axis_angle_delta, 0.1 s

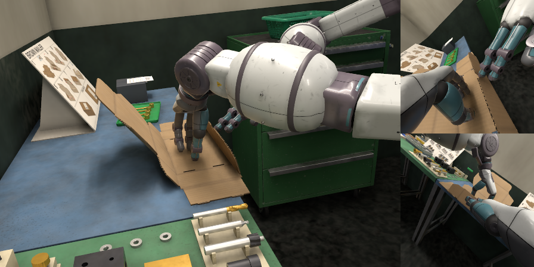R 686 -14 859, 18 8 -98, 88 44 19, 35, tips 72 128 92, 38 177 120, 6 189 127. L 877 70 874, 12 2 -99, -32 95 -2, 39, tips 23 -29 153, 30 -88 155, 6 -88 155. Base. Camera 848 883 1243, 0 -93 -38, -100 3 -9

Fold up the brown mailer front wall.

right position: -2.2 -0.9 -2.1; rotation: 0.51 -0.84 0.18 5.7; gripper: 3.3; thumb: 0.0 0.0 0.0; index: 0.0 0.0 0.0; middle: -0.1 -0.3 0.4
left position: -0.1 0.0 -1.7; rotation: 0.51 0.86 -0.02 0.4; gripper: 4.1; thumb: 0.5 0.2 0.0; index: 0.0 -0.1 0.1; middle: 0.0 0.0 0.0
base: 0.0 0.0 0.0
